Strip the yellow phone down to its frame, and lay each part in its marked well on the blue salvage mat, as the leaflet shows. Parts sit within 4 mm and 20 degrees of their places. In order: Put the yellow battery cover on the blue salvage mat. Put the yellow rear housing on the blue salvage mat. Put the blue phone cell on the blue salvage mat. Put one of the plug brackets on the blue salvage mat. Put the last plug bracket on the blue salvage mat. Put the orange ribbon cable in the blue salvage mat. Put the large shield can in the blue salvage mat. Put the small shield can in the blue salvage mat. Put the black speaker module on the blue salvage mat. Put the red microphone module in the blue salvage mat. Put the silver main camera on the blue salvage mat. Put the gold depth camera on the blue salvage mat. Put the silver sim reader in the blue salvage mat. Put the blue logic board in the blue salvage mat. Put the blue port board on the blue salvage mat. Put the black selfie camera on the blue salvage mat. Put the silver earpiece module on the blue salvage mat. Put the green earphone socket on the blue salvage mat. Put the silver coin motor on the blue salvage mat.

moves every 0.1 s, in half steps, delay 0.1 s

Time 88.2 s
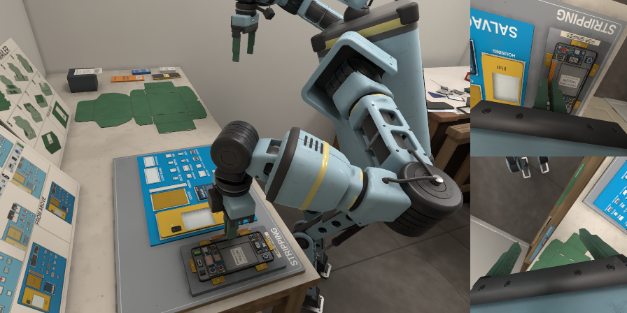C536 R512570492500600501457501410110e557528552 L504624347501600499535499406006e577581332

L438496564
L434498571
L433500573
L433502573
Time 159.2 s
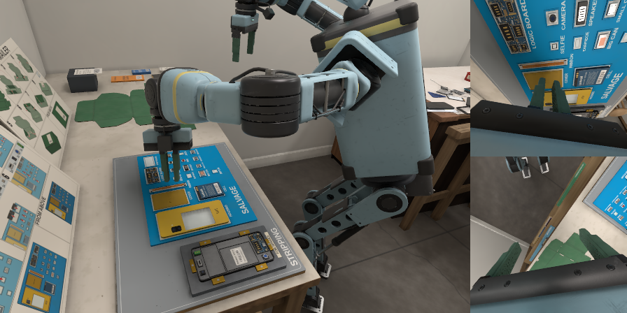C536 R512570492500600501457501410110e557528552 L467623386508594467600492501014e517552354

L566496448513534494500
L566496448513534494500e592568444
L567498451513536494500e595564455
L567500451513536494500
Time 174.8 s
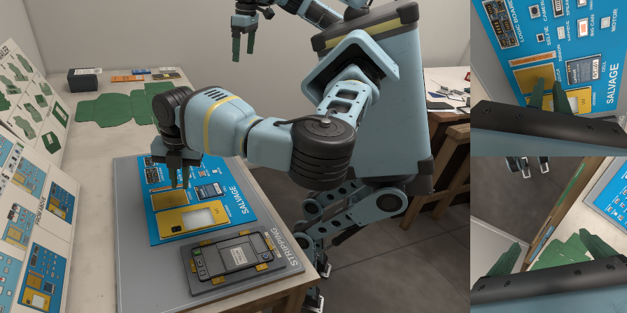C536 R512570492500600501457501410110e557528552 L474623380500600500599500488017e538566338

L524496429500538500500e552526481
L524498429500540500500e550524485
L526500430498540499500
L523500431497538501500
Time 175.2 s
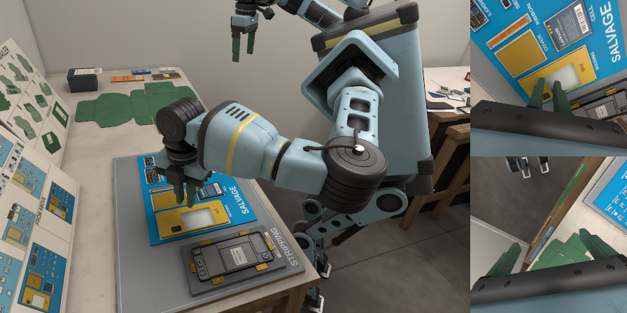C536 R512570492500600501457501410110e557528552 L479622364501600500591500459017e550573334

L524502429497538501500
L524502429500538500500
L526504430500538500500
L524506433498540499500
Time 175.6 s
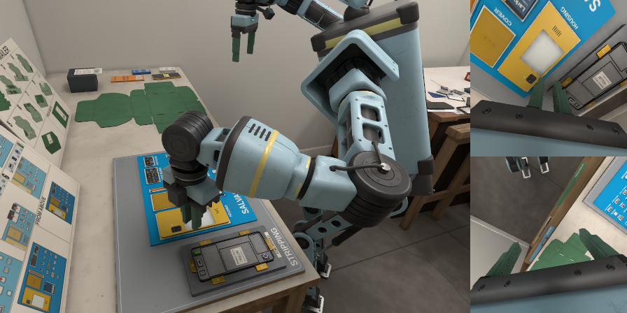C536 R512570492500600501457501410110e557528552 L485622349500600500576500435017e559578333

L520508440498538499500
L517508450500536500500
L514510460500536500500
L509512473499534502500
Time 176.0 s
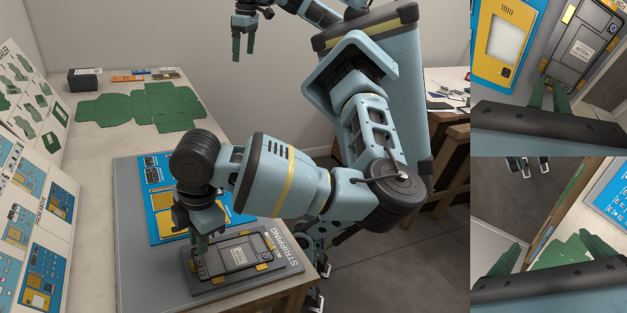C536 R512570492500600501457501410110e557528552 L490624335501600500554499416017e565580332

L506512485497530501500
L503508495498520499500
hold
hold
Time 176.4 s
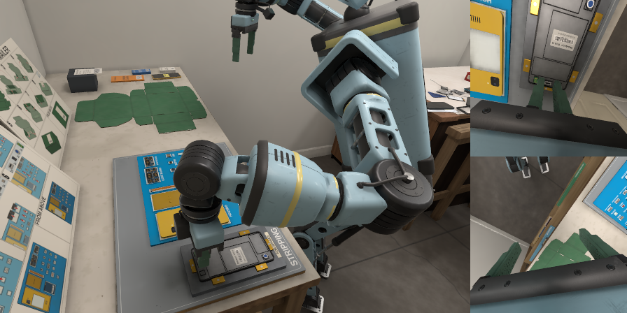C536 R512570492500600501457501410110e557528552 L491626331501600499535499406017e567581332

hold
L500504500
L500510500
L498514499
L498514499500498500500
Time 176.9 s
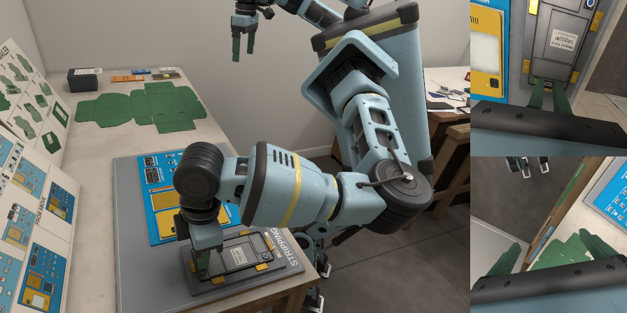C536 R512570492500600501457501410110e557528552 L491627331501600499534499406017e567581332

hold
hold
L502502501500500500492
hold
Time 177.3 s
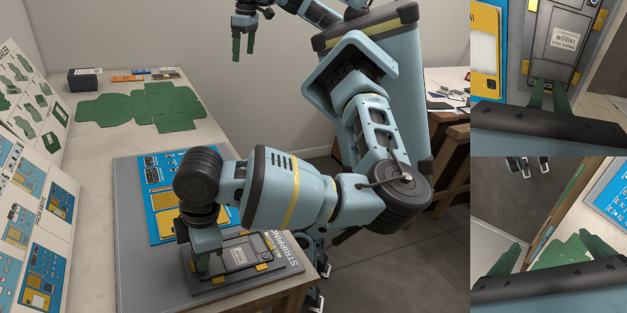C536 R512570492500600501457501410110e557528552 L491629331501600499535499406017e567581332

L500502500
hold
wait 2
L500490500
L500480504
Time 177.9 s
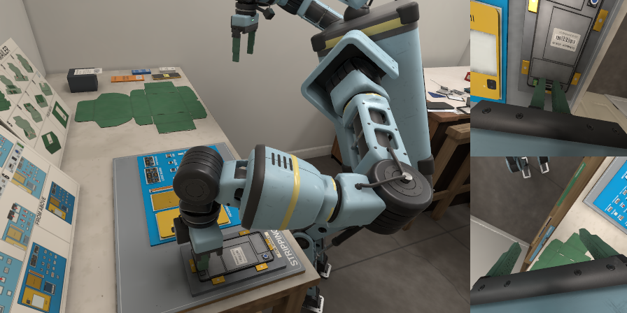C536 R512570492500600501457501410110e557528552 L491629331501600499535499406013e567581332

L495476520
L492476539
L489482560
L485490574
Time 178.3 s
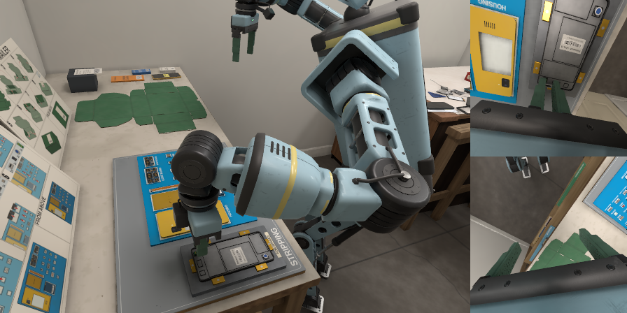C536 R512570492500600501457501410110e557528552 L490624337501600499535499406013e565580332

L481494586
L482496593
L481498598
L482500596
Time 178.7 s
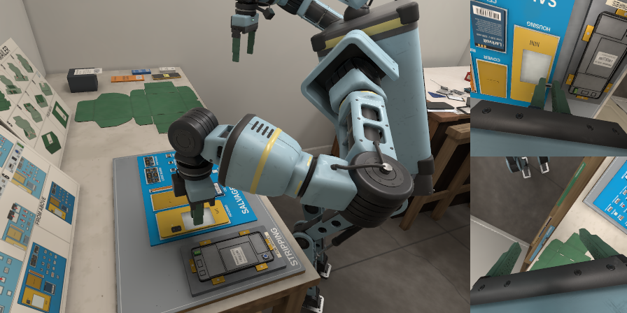C536 R512570492500600501457501410110e557528552 L486623354501600499535498406013e559578333

L481502595
L481504595
L480508597
L481508595
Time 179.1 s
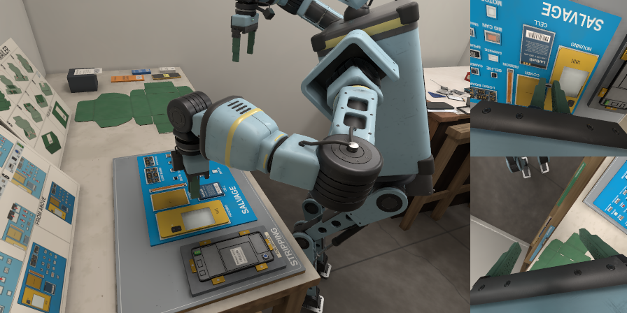C536 R512570492500600501457501410110e557528552 L481623378501600499535498406013e547571335

L483510590
L484512581
L486514568
L488514553
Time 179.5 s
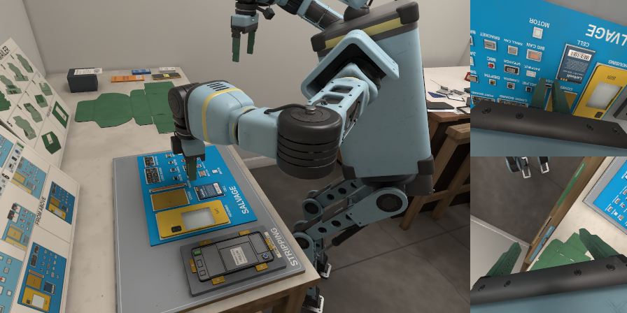C536 R512570492500600501457501410110e557528552 L478626397500600499535499406013e532561342

L494516535502500501500
L495514520
L498508508
hold
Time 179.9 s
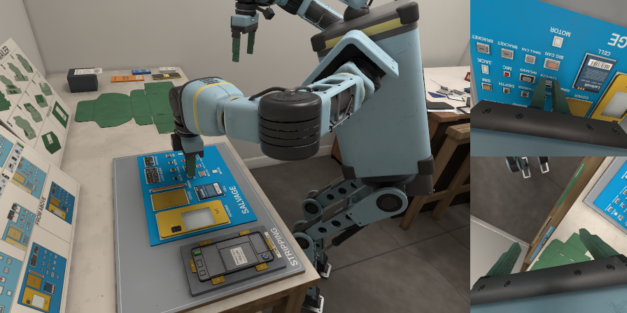C536 R512570492500600501457501410110e557528552 L476629404500600499535499406013e525557347

L500500500
hold
L500502500
L499510502e497506501
L497516501500502500500e495504504
Le496502502
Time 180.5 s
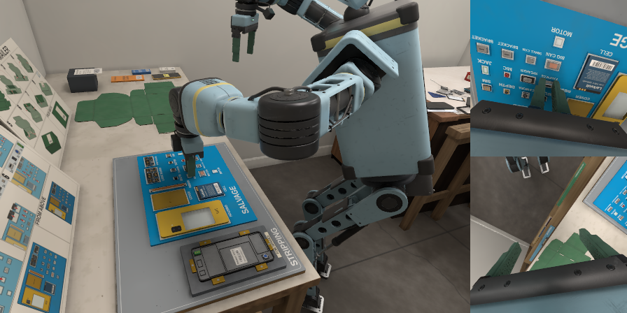C536 R512570492500600501457501410110e557528552 L476630404500600500535500406013e525557347

L499502502500500500500
hold
hold
L500500500500500500510
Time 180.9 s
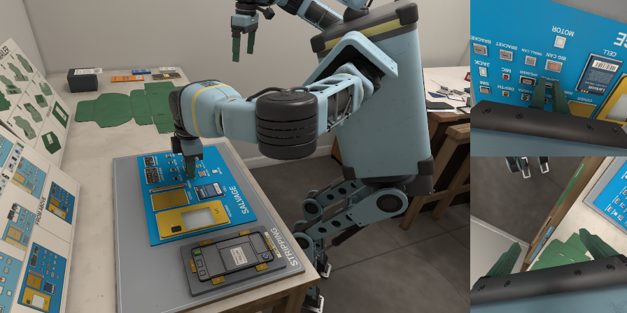C536 R512570492500600501457501410110e557528552 L476631404500600499535499406013e524557348

L500500500500500500505
hold
hold
hold
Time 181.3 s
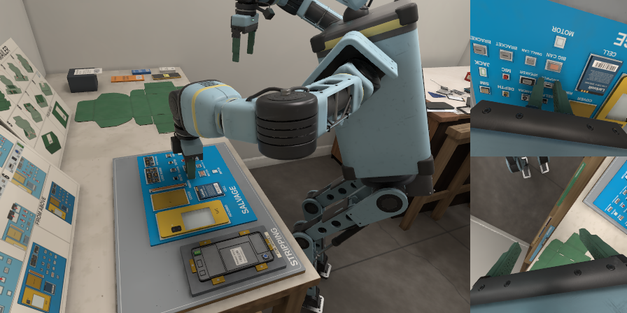C536 R512570492500600501457501410110e557528552 L476631404500600499534499406018e524557348

L501490498
L500478496
L505472480
L509474459500500500494
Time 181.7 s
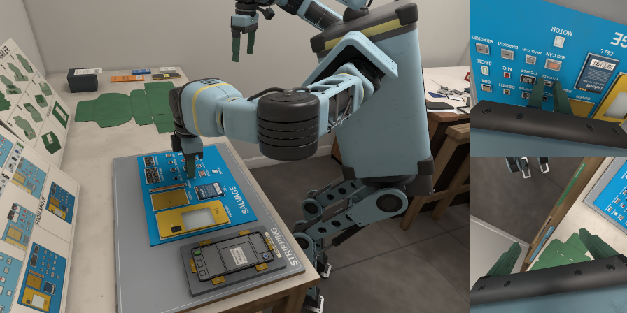C536 R512570492500600501457501410110e557528552 L476630404500600499535499406018e525557347

L512478435503500499500
L514484418e564542460
L518488407502500501500e572544463
L520492401
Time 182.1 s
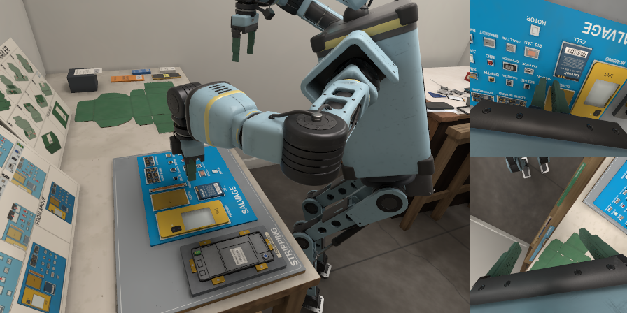C536 R512570492500600501457501410110e557528552 L478624391500600501535501406012e536564340

L520496396500500500500
L517496397502500501500
L520498396
L519500398502500501500
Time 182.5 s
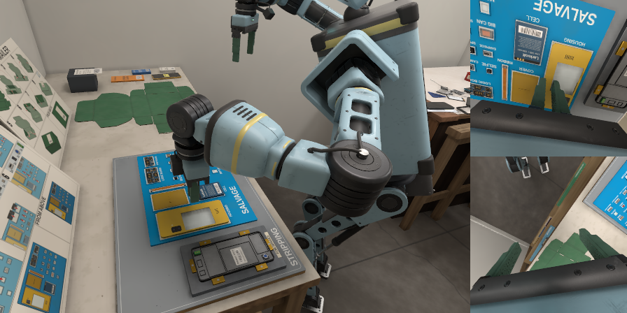C536 R512570492500600501457501410110e557528552 L482623371500600502535502406012e552574334

L518504404
L516508412e537512496
L513510425500500500500e527506497
L510512441e517502498
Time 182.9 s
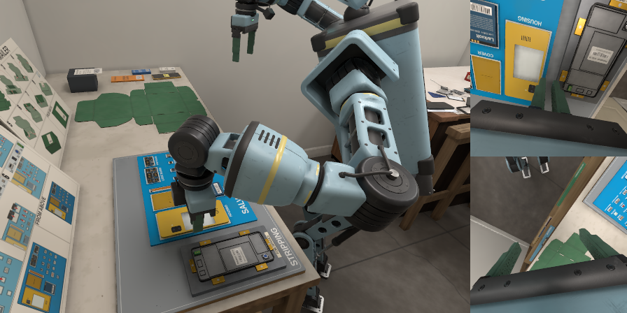C536 R512570492500600501457501410110e557528552 L487623347499600504535504406012e562580333

L507514460
L504514477
L501510489
hold
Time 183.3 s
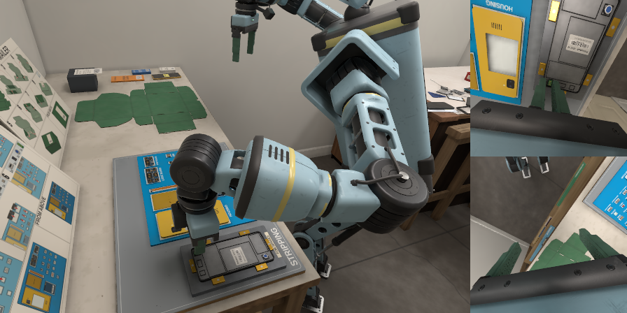C536 R512570492500600501457501410110e557528552 L489626337500600504534504406012e565580332

L500500500
hold
hold
L500510500
L500518500
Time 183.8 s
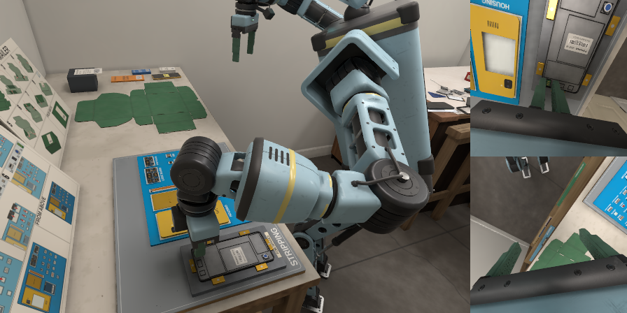C536 R512570492500600501457501410110e557528552 L489627337500600504535504406012e566581332

L500514500502498501500
hold
L500502500500500500500
L500502500500500500494
hold
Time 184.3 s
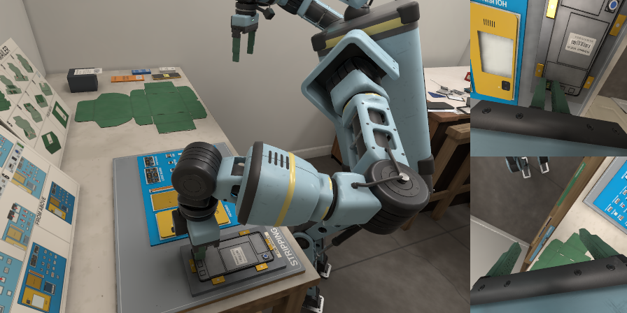C536 R512570492500600501457501410110e557528552 L489629337499600504535504406012e566581332

hold
hold
hold
hold
hold
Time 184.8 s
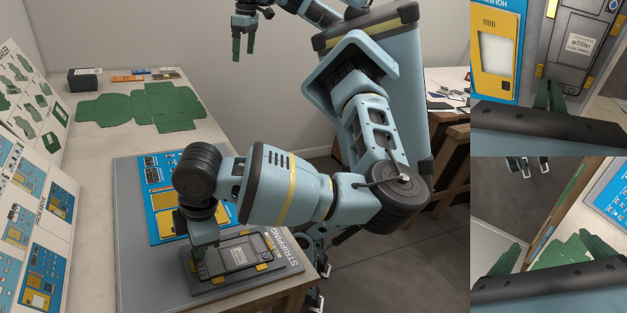C536 R512570492500600501457501410110e557528552 L489629337499600504535504407007e566581332

hold
L500490500
L500478504
L493474524
L488478546
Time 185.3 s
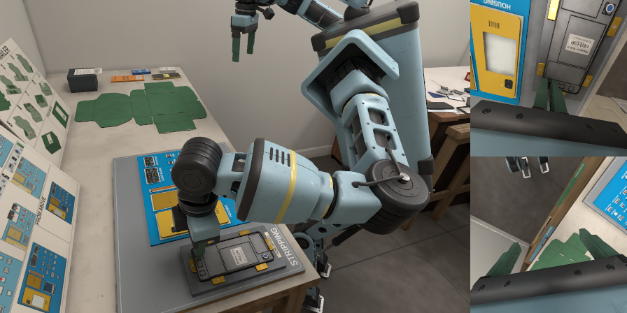C536 R512570492500600501457501410110e557528552 L489626338499600504535504407006e566581332

L482484568498502499500
L479490585
L476494599498500499500
L475496605
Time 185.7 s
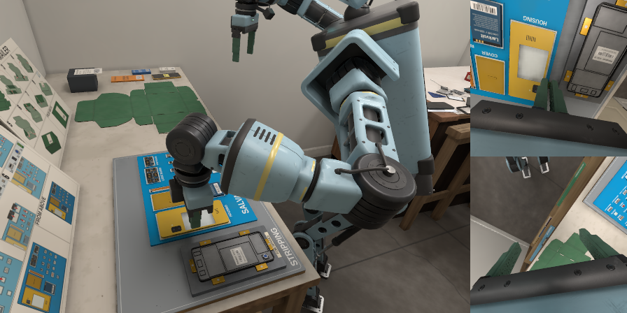C536 R512570492500600501457501410110e557528552 L485623351499600503534503406006e560578333

L475498608
L474500610500500500500
L473500609498500499500
L473502609
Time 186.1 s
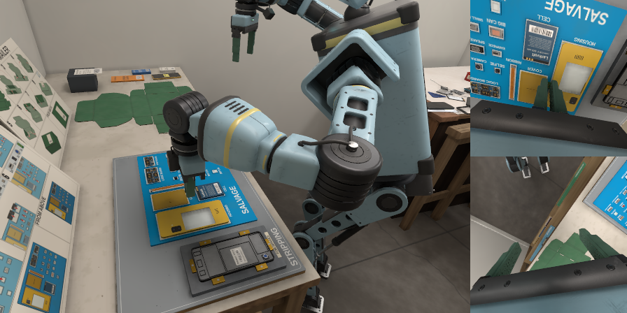C536 R512570492500600501457501410110e557528552 L479623378500600502535502406006e546571335

L473504609
L474506607500500500500
L474506607e414448562
L474508607500500500500e418458571
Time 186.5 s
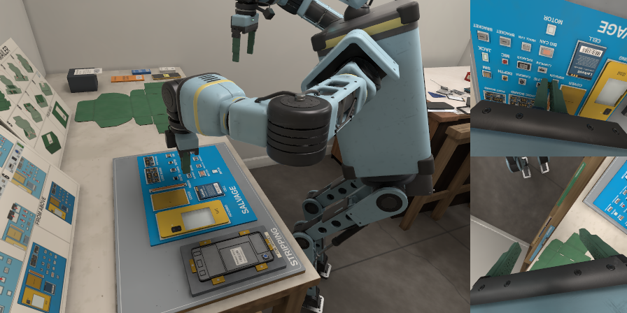C536 R512570492500600501457501410110e557528552 L473624401500600500535500406006e528558345

L476512603500500500500e425468575
L476512595500500500500
L481512577
L483512562500500500500
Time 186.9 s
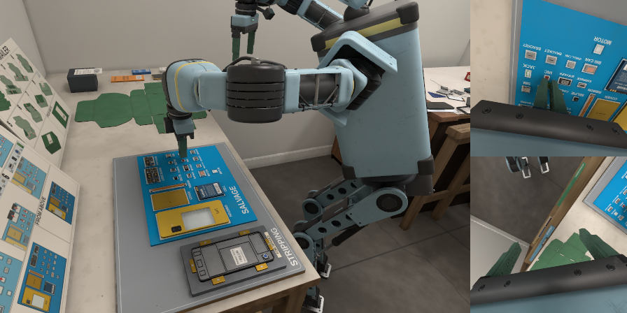C536 R512570492500600501457501410110e557528552 L468626423500600499535499406006e511550361

L488514541
L494514527
L498508512
hold
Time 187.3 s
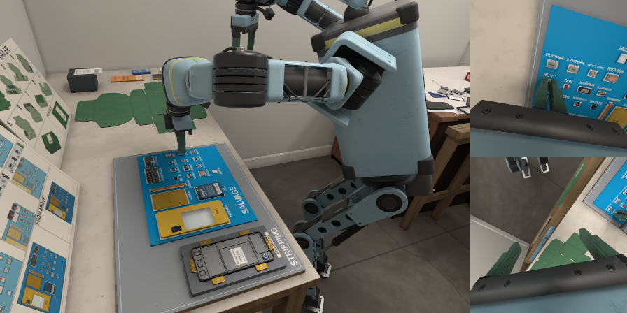C536 R512570492500600501457501410110e557528552 L466629431500600499535499406006e505548370

hold
L499510497
L498516496
L498512499
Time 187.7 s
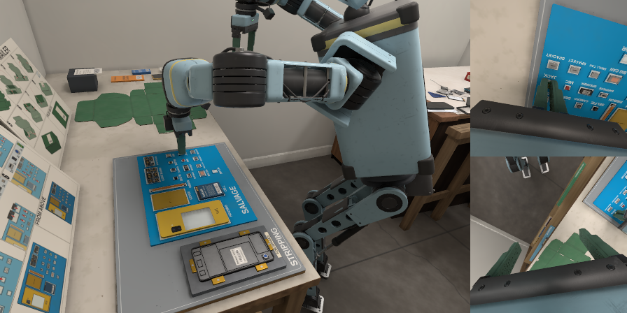C536 R512570492500600501457501410110e557528552 L466631431500600499535499406006e505548371

hold
L500502500
hold
L500502500500500500506
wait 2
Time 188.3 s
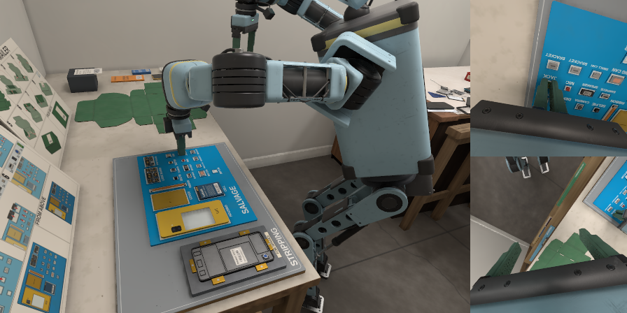C536 R512570492500600501457501410110e557528552 L465631431500600499535499406009e505549371

hold
L500500500
L500490500
L502478497
L510474483500490500500
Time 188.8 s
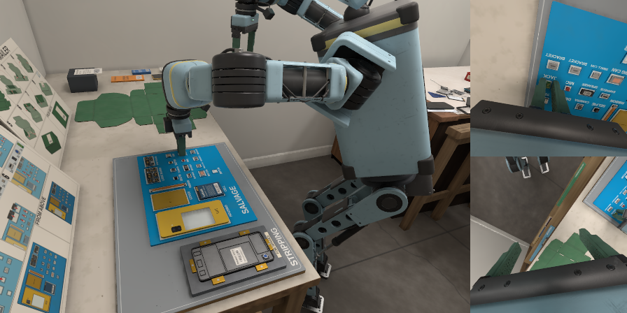C536 R512570492500600501457501410110e557528552 L465631431500600499535499406012e505549371

L523478464499478497504
L533482445499470497500
L542486430498466499500e552522428
L547490421498464499500
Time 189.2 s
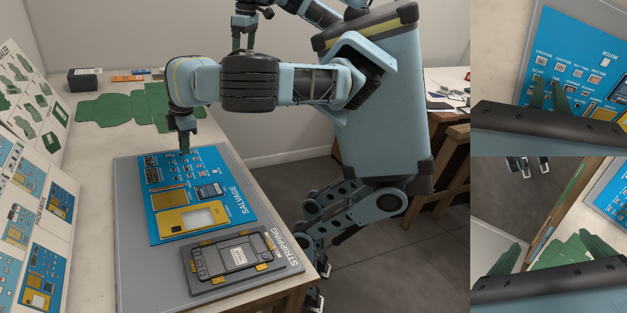C536 R512570492500600501457501410110e557528552 L469626426501600499545499411016e510548363

L550492416498462499500
L551492414498462499500
L552494412499462497500
L552496412499462497500
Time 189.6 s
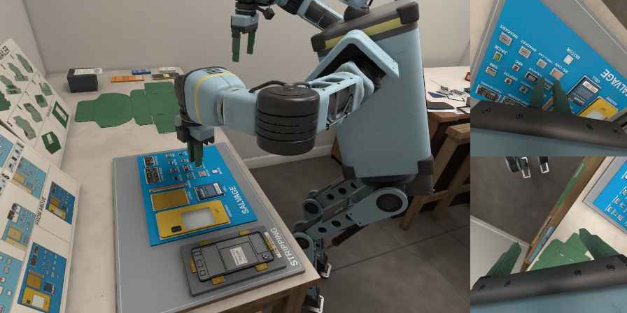C536 R512570492500600501457501410110e557528552 L481623406501600499571498429016e526557346

L552498412498462499500
L552498412498462499500e595570467
L551498414498462499500e594560476
L550498411497462498500
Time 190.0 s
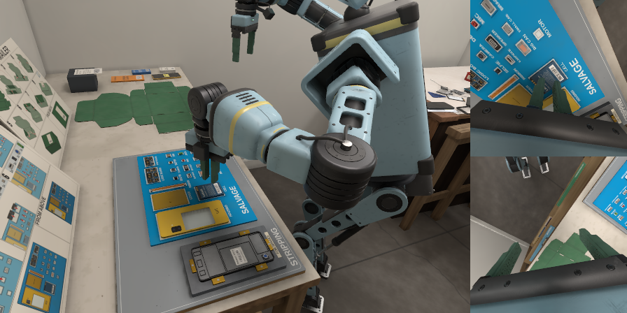C536 R512570492500600501457501410110e557528552 L491623389502600500586498449016e548573335

L552500412499462497500e591536490
L552502412499460497500e594510489
L552502412498460499500e589494493
L550502411498462499500e587490497
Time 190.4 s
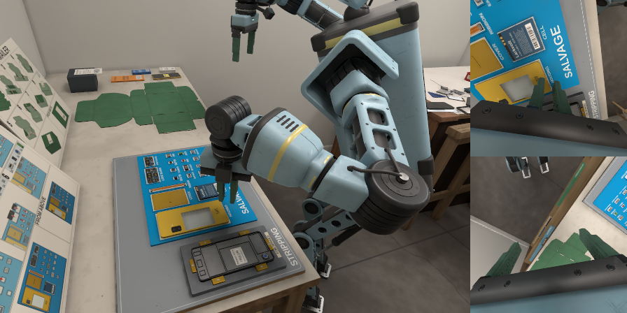C536 R512570492500600501457501410110e557528552 L504622368504600500598497481016e569581332

L549504413499462497500e581486500
L548504419499464497500
L544506426498466499500
L536508437498468499500
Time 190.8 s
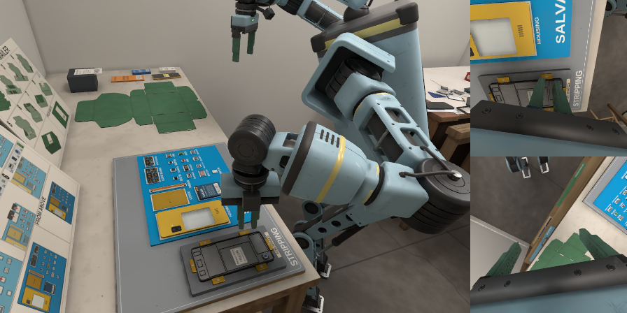C536 R512570492500600501457501410110e557528552 L515623349505600501599495510016e587579332

L529510450498472499500
L520512465498478499500
L512512479498482499500
L505508491
